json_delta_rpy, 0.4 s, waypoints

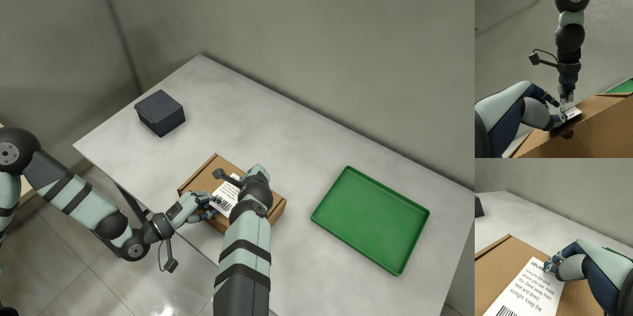R 641 4 88, -4 50 -86, 100 0 -5, 0, tips 15 37 104, 18 43 106, 5 38 53, -8 36 47. L 533 6 107, 73 -40 -55, -63 -9 -77, 7, tips 13 -25 104, 13 -54 105, 5 -36 61, -8 -34 55. Base. Camera 313 -243 769, 45 37 -81, 62 -78 -1

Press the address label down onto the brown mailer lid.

{"right": {"position": {"x": -0.1, "y": -0.1, "z": -7.3}, "rotation": {"roll": -0.6, "pitch": 0.7, "yaw": 0.1}, "thumb": {"thumb_x": -0.8, "thumb_y": 8.8, "thumb_z": -3.6}, "index": {"index_x": -1.5, "index_y": -12.7, "index_z": -5.4}, "middle": {"middle_x": 0.0, "middle_y": -0.5, "middle_z": 0.4}, "ring": {"ring_x": 0.0, "ring_y": -0.3, "ring_z": 0.2}}, "left": {"position": {"x": 3.4, "y": 0.8, "z": 2.2}, "rotation": {"roll": -0.3, "pitch": 0.8, "yaw": -1.0}, "thumb": {"thumb_x": -0.2, "thumb_y": -0.3, "thumb_z": 0.2}, "index": {"index_x": -0.1, "index_y": 0.4, "index_z": -0.1}, "middle": {"middle_x": 0.0, "middle_y": -0.1, "middle_z": 0.7}, "ring": {"ring_x": 0.0, "ring_y": -0.2, "ring_z": -0.4}}}
